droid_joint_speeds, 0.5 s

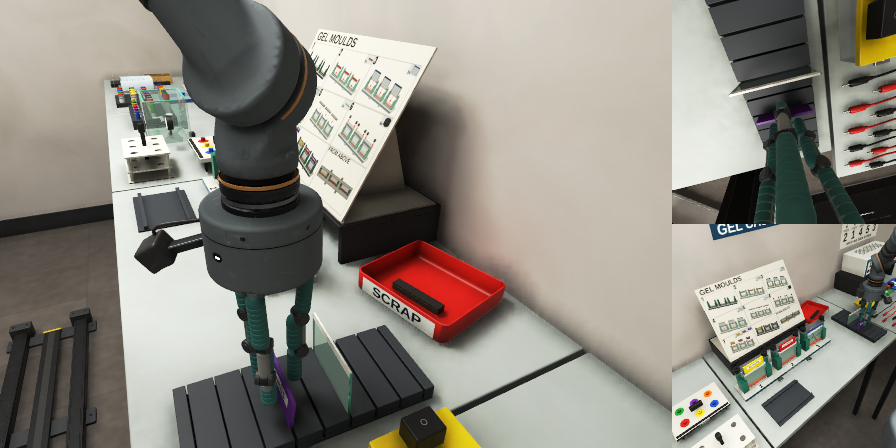R joints 39 0 45 96 -12 46 -79, 499 -351 55, 1 0 -100, 47 -88 0, 28. Torso joints 750. Base. Camera 410 -656 399, 40 79 -47, 90 -44 2

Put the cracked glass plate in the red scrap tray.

[0.00, -0.01, -0.16, -0.02, -0.06, 0.21, -0.05, 0.78, 0.000, 0.000, 0.000, 0.000]
